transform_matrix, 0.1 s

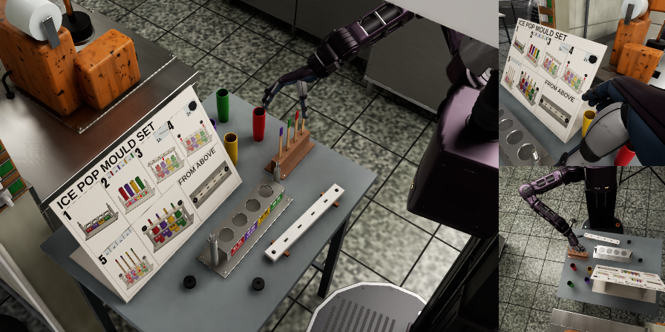R 456 -141 259, -6 59 -81, 99 14 3, 81, tips 13 -10 103, 18 89 104, 3 90 105, -11 90 102, -24 88 86. Base. Camera 156 710 1220, 25 -55 -80, -90 -43 1
matrix: -0.135 0.989 -0.058 0.456 0.796 0.144 0.588 -0.141 0.590 0.033 -0.807 0.259; gripper: 0.081; thumb: 0.013 -0.010 0.103; index: 0.018 0.089 0.104; middle: 0.003 0.090 0.105; ring: -0.011 0.090 0.102; little: -0.024 0.088 0.086
base: 0.000 0.000 0.000

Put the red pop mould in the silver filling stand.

matrix: -0.081 0.996 -0.030 0.470 0.776 0.082 0.626 -0.157 0.626 0.027 -0.779 0.246; gripper: 0.064; thumb: 0.013 0.002 0.104; index: 0.018 0.075 0.105; middle: 0.003 0.078 0.105; ring: -0.011 0.078 0.102; little: -0.024 0.079 0.090
